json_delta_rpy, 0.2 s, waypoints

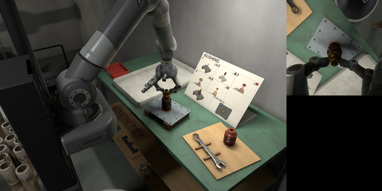R 537 201 176, 0 0 -100, -75 66 0, 24, tips 0 -25 158, 30 124 157, 0 22 160, -30 123 159. Base. Camera 12 -686 885, 32 75 -58, 90 -44 -6

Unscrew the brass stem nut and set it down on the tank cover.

{"arm": {"position": {"x": 0.1, "y": -0.1, "z": 0.5}, "rotation": {"roll": 0.0, "pitch": 0.0, "yaw": -1.5}, "thumb": {"thumb_x": 0.0, "thumb_y": -0.5, "thumb_z": -0.8}, "index": {"index_x": 0.0, "index_y": -0.7, "index_z": 0.1}, "middle": {"middle_x": 0.0, "middle_y": 0.1, "middle_z": -0.1}, "ring": {"ring_x": 0.0, "ring_y": 3.3, "ring_z": -3.2}}}
